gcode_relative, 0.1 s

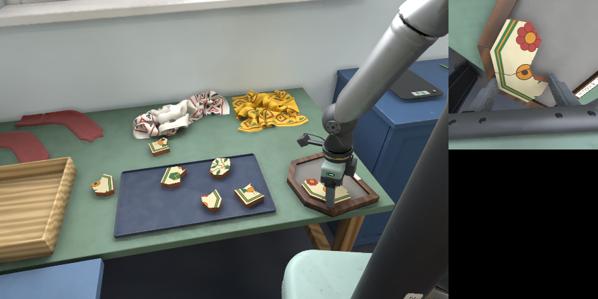R 357 65 35, -6 -13 -99, 91 -42 0, 77. Base. Camera -227 289 650, 77 9 -63, 9 -100 -3

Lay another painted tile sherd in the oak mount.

G91 G1 X0.0 Y0.0 Z0.0 A0.0 B0.0 C0.0 S91.7
